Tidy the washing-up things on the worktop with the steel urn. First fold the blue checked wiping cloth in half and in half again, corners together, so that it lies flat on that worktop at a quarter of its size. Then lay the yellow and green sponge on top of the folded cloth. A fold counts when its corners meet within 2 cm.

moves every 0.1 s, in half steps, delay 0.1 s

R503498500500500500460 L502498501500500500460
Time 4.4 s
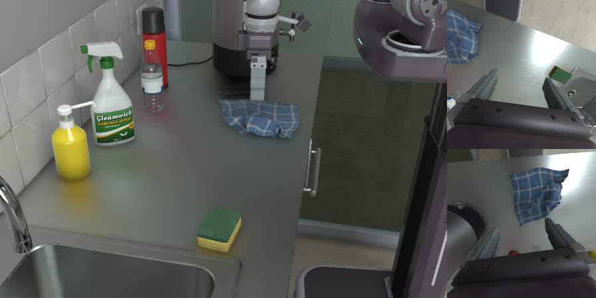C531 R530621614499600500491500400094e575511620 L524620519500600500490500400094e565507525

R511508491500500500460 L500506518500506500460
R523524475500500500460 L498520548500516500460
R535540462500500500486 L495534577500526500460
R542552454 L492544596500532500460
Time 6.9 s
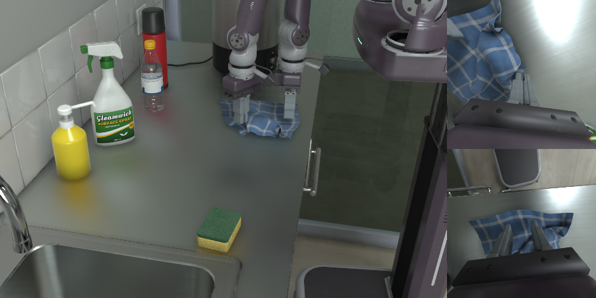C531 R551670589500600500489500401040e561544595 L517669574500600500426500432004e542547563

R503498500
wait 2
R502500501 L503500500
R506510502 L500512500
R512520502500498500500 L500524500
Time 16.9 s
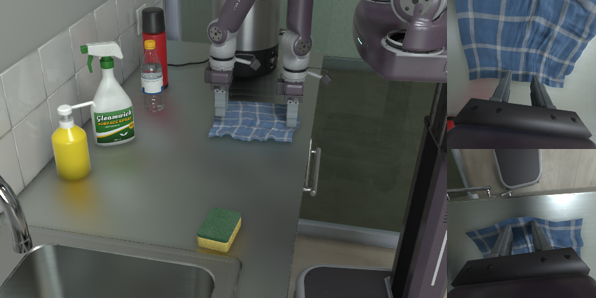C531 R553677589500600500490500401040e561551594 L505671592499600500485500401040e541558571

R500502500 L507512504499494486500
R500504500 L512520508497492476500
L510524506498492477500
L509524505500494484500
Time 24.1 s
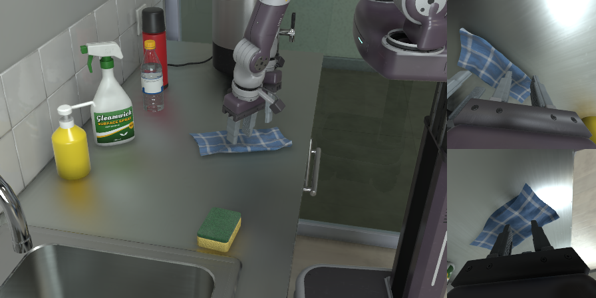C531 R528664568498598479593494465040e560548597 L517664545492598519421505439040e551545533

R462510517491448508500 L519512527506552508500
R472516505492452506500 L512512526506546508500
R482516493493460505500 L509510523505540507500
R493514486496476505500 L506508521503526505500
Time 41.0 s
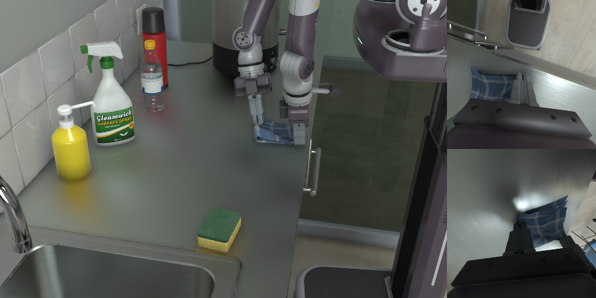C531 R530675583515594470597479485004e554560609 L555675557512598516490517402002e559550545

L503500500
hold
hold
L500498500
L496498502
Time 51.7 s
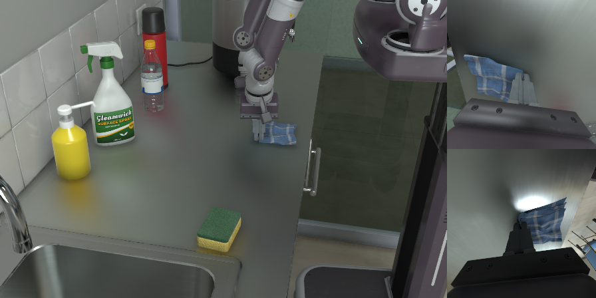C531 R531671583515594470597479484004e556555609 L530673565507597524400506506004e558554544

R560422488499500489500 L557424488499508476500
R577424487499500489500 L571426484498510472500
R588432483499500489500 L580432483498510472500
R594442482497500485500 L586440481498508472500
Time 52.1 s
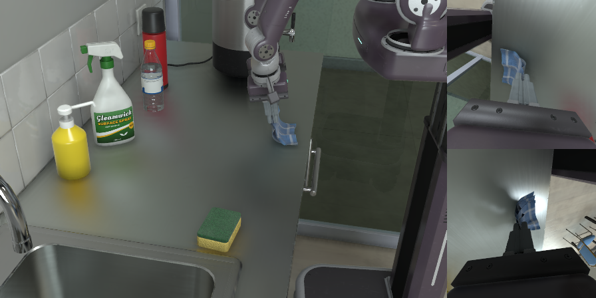C531 R542658581521593470595474484004e562544609 L540660563521595523403519511004e560545543

R596448482497500479500 L592448481497506469500
R598460481496500473500 L595460481496504468500
R594474482495500469500 L593474479494502466500
R584496485495500469500e505502497 L584496482495502469500e478500505
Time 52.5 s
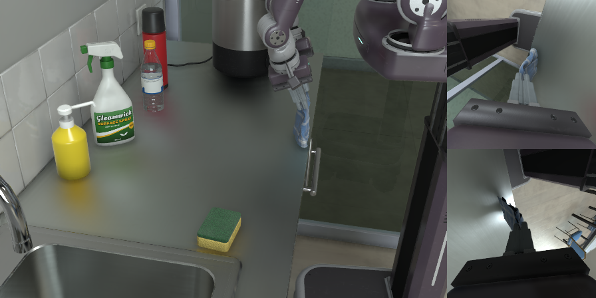C531 R561647577532589468591461484004e571534607 L559650560541589520409539515004e565536541

R568514487495498475500e492526485 L567512486495502475500e464512509
R541514492497498485500 L541514492497500485500
L517506496
hold
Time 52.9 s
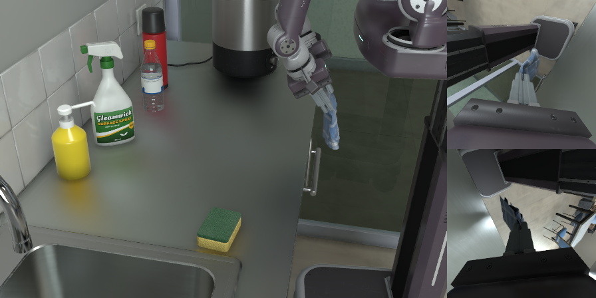C531 R575648574547581466583446486004e570537605 L572651557556581517417554514003e560538542

hold
hold
hold
hold
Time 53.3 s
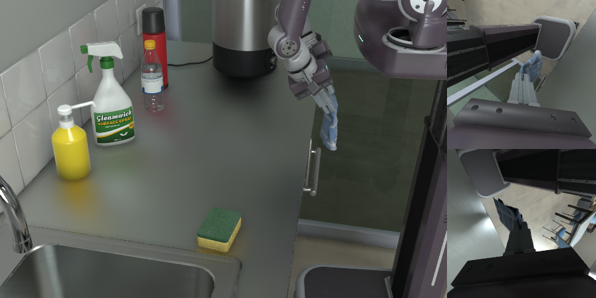C531 R575648574547581466583446486004e570537605 L573651557556581517417554514003e560538542

hold
hold
hold
hold
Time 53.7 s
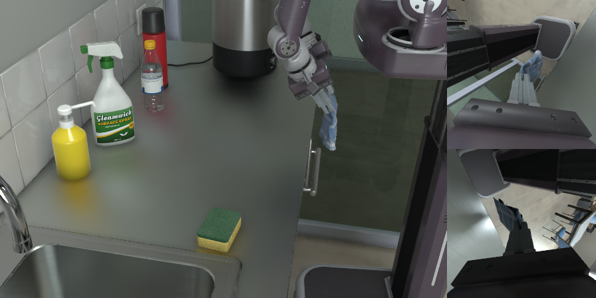C531 R575648574547581466583446486004e570537605 L572651556556581517417555514003e560538542

hold
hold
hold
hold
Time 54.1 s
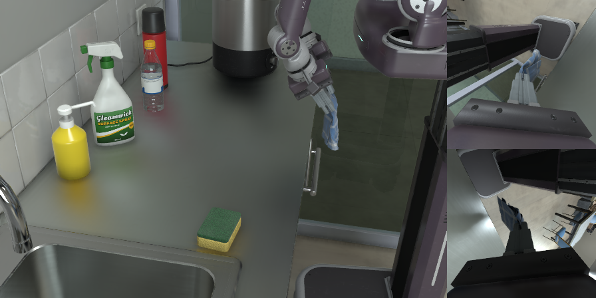C531 R575648574547581466583446486004e570537605 L572651556556581517417555514003e560538542

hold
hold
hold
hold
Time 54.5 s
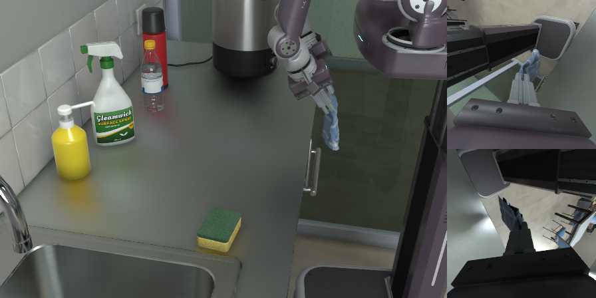C531 R575648574547581466583446486004e570537605 L572651556556581517417555514003e560538542

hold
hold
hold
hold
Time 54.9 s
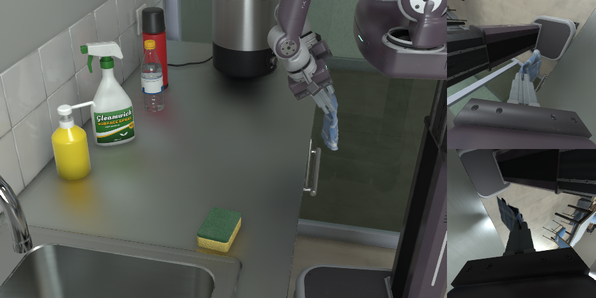C531 R575648574547581466583446486004e570537605 L572651556556581517417555514003e560538542

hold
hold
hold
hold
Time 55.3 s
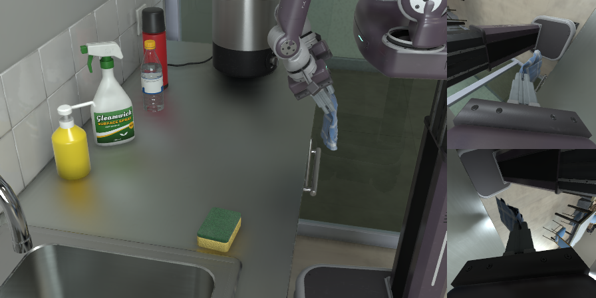C531 R575648574547581466583446486004e570537605 L572651556556581517417555514003e560538542

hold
R481486504502500510500 L481486504501500511500
R457476508503498521500 L457474508502500523500
R434476513504496527500 L434472513504498527500e528470492
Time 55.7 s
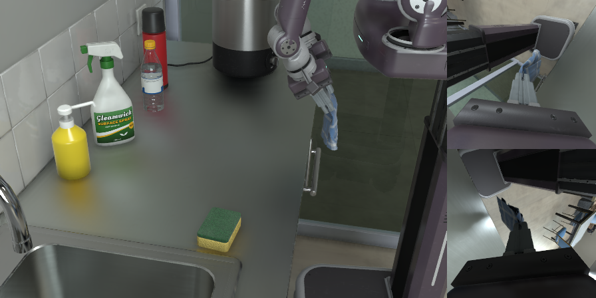C531 R572647574543584466585450486004e572534606 L569649557552584518414550514003e563534542

R419480515505496528500e505488510 L417478514504498529500e518480494
R405486516505498528500 L403484515504498529500
R395490519505498528500 L395488519504496527500
R389494519505498528500 L391492520504496527500
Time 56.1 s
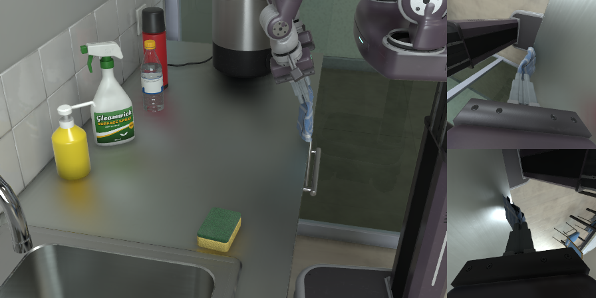C531 R554643577526592470594469486004e571531609 L551645560533592521406531514003e564531541

R389498519505498528500 L392496519504498527500
R392500519504498527500 L392498519504500527500
R395500519504500527500 L392500519502500528500
R395502519505500528500 L394502520502500528500
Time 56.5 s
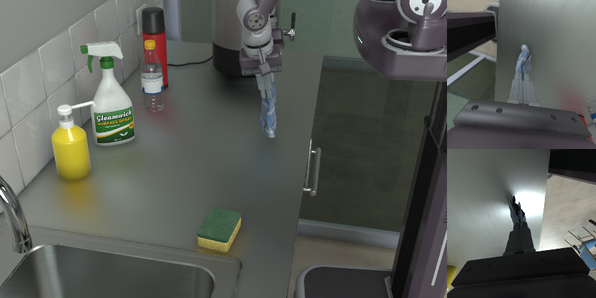C531 R530642581509596472598487487003e566534610 L527644564515596524402512513003e559534542

R392504519505500528500 L394502520505500528500
R391506518504500529500 L392504519505500528500
R394508517504500529500 L394506517504500529500
R402508517502500528500 L402506517504500529500
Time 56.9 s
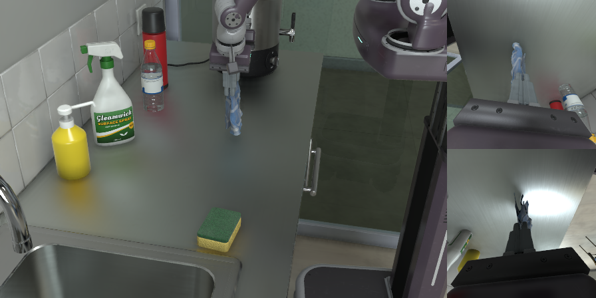C531 R507643585490596475599507487003e559540612 L504645568497596526401493514003e553540543

R413508516504500527500 L413506516504498529500
R426508513504502527500 L427508512504498527500
R440508509503502524500 L440508509503500524500
R461508506501500517500 L461508506503500515500
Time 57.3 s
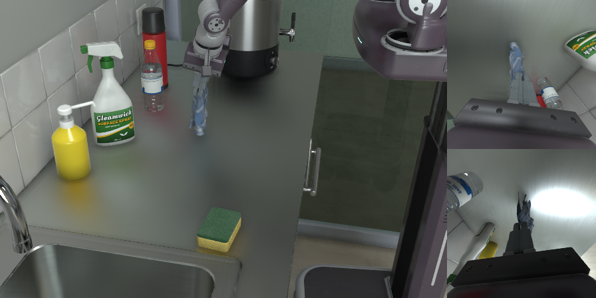C531 R490645588475594477597523487003e556544612 L488647570481594528404476513003e550545544

R485508503 L485508503
R517514499 L517512499500500503500
R544516495 L544518495
R566524490 L563524490
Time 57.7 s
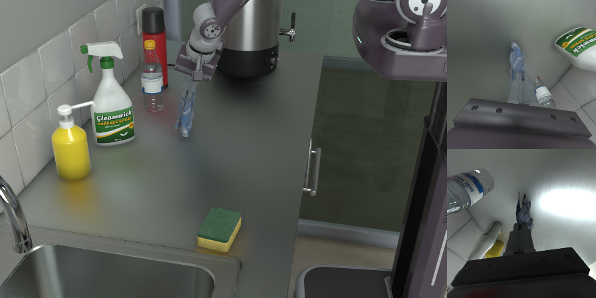C531 R486647588468592478595530488003e555547612 L483649571475592529406470513003e549549544

R577532489 L573532488
R587546490501500496500 L580544489498500496500
R591556488501500490500 L583554489498500490500
R587562490498500487500 L581558488498500487500
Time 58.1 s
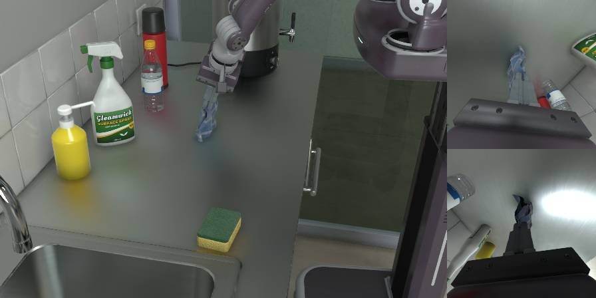C531 R504656586469593478595528488003e563549610 L500658569476593529405471513003e557551543

R579562491498500487500 L576560488498500487500
R566558493499500489500 L563554490499500489500e502526501
R555552494498500490500 L552546491499500492500e492520504
R542542496498500493500 L539538494498498493500
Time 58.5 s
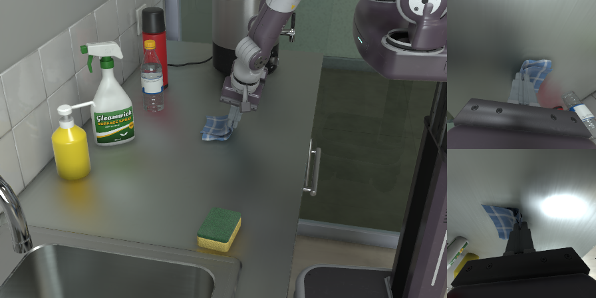C531 R517668584476594477597521487003e567555609 L513669567483594528403479514003e559555543

R530530499500500494500 L525526495498498496500
R516514500 L513512498500500497500
hold
R504500501
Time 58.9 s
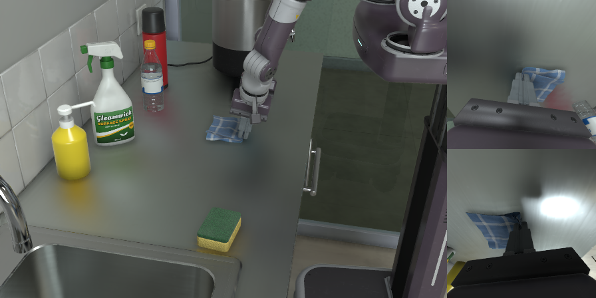C531 R523675583480595476598517487003e569560609 L519675566487595528402483513003e558559543

hold
L501498498500500500511
L505496497498498496500
L511496499496498492515
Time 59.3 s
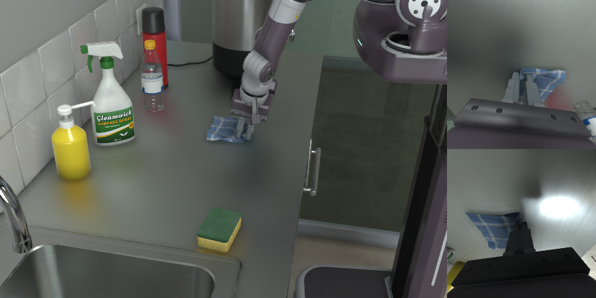C531 R524675583480595476598517487003e569560609 L520675566487595528402483513014e558559543

L517498499496498489500
L521500500496498486510
L516498500498498487500
L510496501499498489500
